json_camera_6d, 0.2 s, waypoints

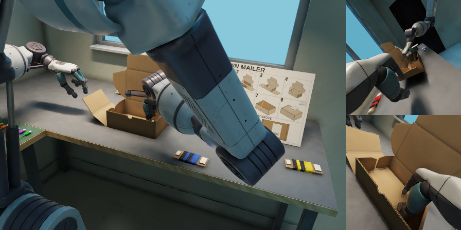R -98 28 1155, -8 86 50, -3 -50 86, 16, tips 21 33 153, 23 84 155, 9 55 93. L -417 -103 1221, 40 85 35, -90 29 31, 21, tips 21 -29 153, 23 -87 154, 9 -54 93. Base. Camera 575, 5 -89 -44
{"right": {"position": [-0.098, 0.028, 1.155], "rotation": [-0.996, -0.050, -0.068, -0.034, -0.504, 0.863], "gripper": 0.016, "thumb": [0.021, 0.033, 0.153], "index": [0.023, 0.084, 0.155], "middle": [0.009, 0.055, 0.093]}, "left": {"position": [-0.417, -0.103, 1.221], "rotation": [-0.163, 0.440, -0.883, -0.903, 0.294, 0.312], "gripper": 0.021, "thumb": [0.021, -0.029, 0.153], "index": [0.023, -0.087, 0.154], "middle": [0.009, -0.054, 0.093]}, "base": [0.000, 0.000, 0.000]}

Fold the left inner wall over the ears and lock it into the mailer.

{"right": {"position": [-0.100, 0.047, 1.165], "rotation": [-0.997, -0.048, -0.067, -0.033, -0.508, 0.861], "gripper": 0.015, "thumb": [0.021, 0.033, 0.153], "index": [0.023, 0.084, 0.155], "middle": [0.009, 0.055, 0.093]}, "left": {"position": [-0.417, -0.103, 1.221], "rotation": [-0.163, 0.440, -0.883, -0.903, 0.294, 0.313], "gripper": 0.021, "thumb": [0.021, -0.029, 0.153], "index": [0.022, -0.087, 0.155], "middle": [0.009, -0.055, 0.093]}, "base": [0.000, 0.000, 0.000]}
